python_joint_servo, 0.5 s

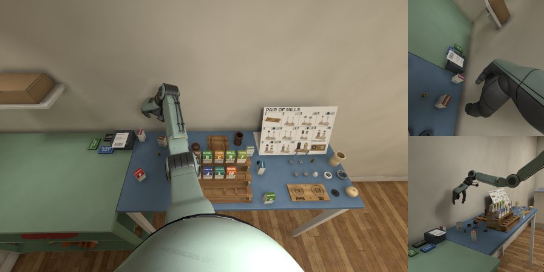R joints -18 47 58 28 -73 -63, 777 323 257, 25 -1 -97, 24 97 5, 42, tips 19 15 148, 19 98 150, 8 53 89, -13 48 80. Torso joints 824. Base. Head 5 50. Camera 107 7 940, 64 5 -77, 8 -100 0
arm.servo_j([-0.310, 0.814, 1.015, 0.482, -1.273, -1.107])
arm.gripper.move(0.042)
arm.move_thumb(0.019, 0.015, 0.148)
arm.move_index(0.019, 0.098, 0.150)
arm.move_middle(0.008, 0.053, 0.089)
arm.move_ring(-0.013, 0.048, 0.080)
torso.move(0.824)
base.move(0.000, 0.000, 0.000)
head.move(0.080, 0.879)

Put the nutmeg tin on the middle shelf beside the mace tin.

arm.servo_j([-0.312, 0.833, 0.909, 0.505, -1.192, -1.180])
arm.gripper.move(0.041)
arm.move_middle(0.008, 0.052, 0.089)
